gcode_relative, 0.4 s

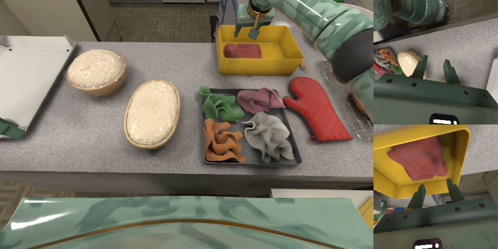R 728 -220 148, 49 -3 -87, -1 100 -5, 52. L 276 373 202, 1 -35 -94, 47 83 -30, 40. Base. Head 0 60. Camera 119 1 500, 50 0 -87, 0 -100 0

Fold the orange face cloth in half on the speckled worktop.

T1 G91 G1 X-37.9 Y-35.7 Z32.8 A1.7 B10.7 C0.2 S60.1
